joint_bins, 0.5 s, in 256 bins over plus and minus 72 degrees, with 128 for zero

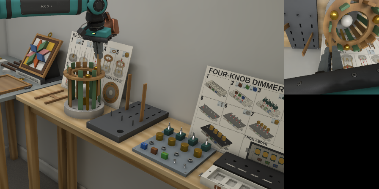R joints 27 3 85 7 81 -35, 669 -281 272, 22 2 -98, -13 99 -1, 5. Camera -409 -1043 619, 83 42 -36, 47 -88 7

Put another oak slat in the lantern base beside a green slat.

128 128 136 128 121 127 0
